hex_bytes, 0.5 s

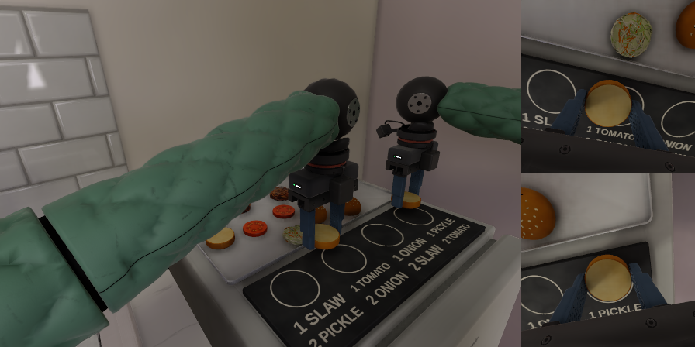R 304 291 544, 0 100 0, 82 0 57, 55. L 91 276 399, 0 100 0, 82 0 57, 55. Base. Camera 337, -2 37 93, 100 5 0

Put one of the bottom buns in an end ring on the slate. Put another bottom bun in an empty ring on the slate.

70B7C78D08008008008196F691F97680080080080E800800800
